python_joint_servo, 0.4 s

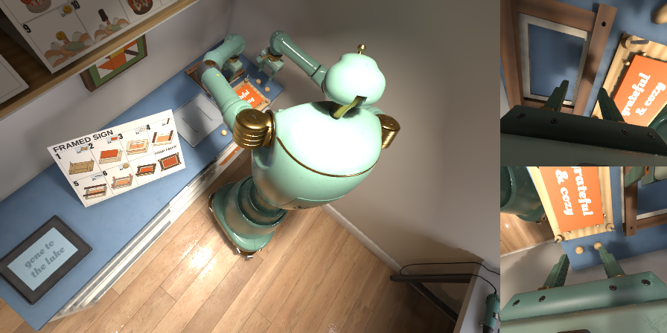R joints 71 -6 -63 55 93 -120 -38, 537 29 913, -1 0 -100, 76 65 0, 57. L joints 77 24 -91 58 105 -86 12, 581 204 832, 0 -1 -100, -75 -66 0, 55. Torso joints 348. Base. Camera -348 482 1986, 34 -27 -90, -11 -96 24
right.servo_j([1.231, -0.100, -1.099, 0.960, 1.620, -2.089, -0.661])
right.gripper.move(0.057)
left.servo_j([1.346, 0.419, -1.590, 1.011, 1.830, -1.509, 0.207])
left.gripper.move(0.055)
torso.move(0.348)
base.move(0.000, 0.000, 0.000)

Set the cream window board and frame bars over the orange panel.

right.servo_j([1.230, -0.100, -1.099, 0.961, 1.620, -2.089, -0.661])
left.servo_j([1.296, 0.381, -1.585, 0.933, 1.790, -1.454, 0.153])
